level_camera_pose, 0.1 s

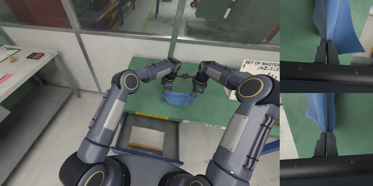R 356 611 499, 0 100 0, 16 0 99, 2. L 180 616 527, 0 100 0, -16 0 -99, 3. Base. Head 10 50. Camera 1586, 0 77 64, 100 0 0
R589653375500600500516500599002 L545654382500600500484500401003 B500500500 E500500

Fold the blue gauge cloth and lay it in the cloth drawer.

R589649374500600500516500599000 L544650381500600499483499402000
